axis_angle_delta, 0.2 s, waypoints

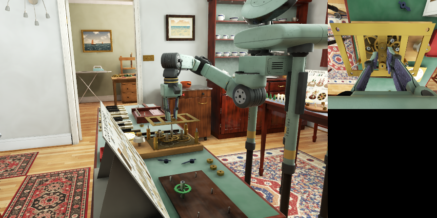R 578 -59 152, 0 0 -100, 100 6 0, 22. Base. Camera 865 943 415, -24 -95 -22, -97 25 -2

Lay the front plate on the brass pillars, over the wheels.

position: 0.0 0.0 -0.5; gripper: 0.9
base: 0.0 0.0 0.0
